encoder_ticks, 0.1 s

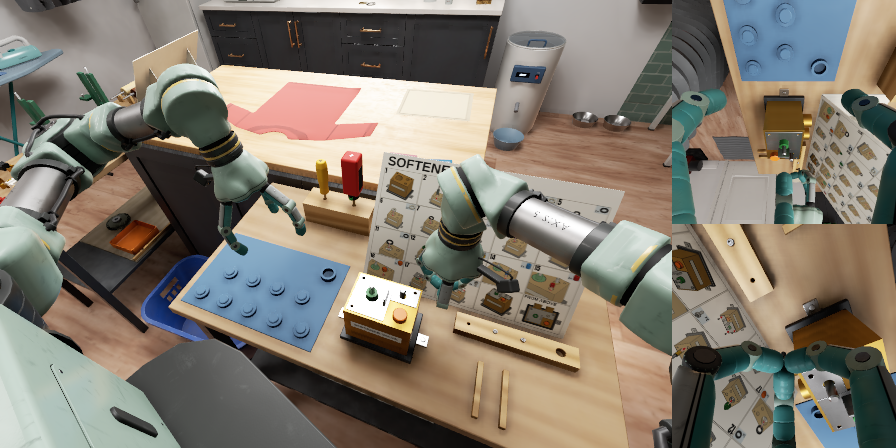R joints 92 16 -100 89 -118 96 82, 519 -38 131, 1 0 -100, -77 63 -1, 3, tips 0 -9 132, 8 5 132, -8 5 132. L joints 77 65 -60 130 -117 111 76, 384 247 237, 8 -27 -96, 68 72 -14, 109, tips 0 63 147, 54 -31 147, -55 -31 147. Torso joints 447. Base. Camera 178 -125 651, 49 49 -72, 64 -76 -8
3092,2234,910,3058,706,3145,2985,3,0,-9,132,8,5,132,-8,5,132,2919,2782,1362,3523,717,3311,2916,109,0,63,147,54,-31,147,-55,-31,147,447,0,0,2048

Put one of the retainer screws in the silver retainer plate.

3115,2203,926,3069,721,3169,3003,0,0,-6,130,3,2,128,-3,2,128,2920,2781,1362,3523,716,3311,2917,110,0,63,147,54,-31,146,-55,-31,147,447,0,0,2048
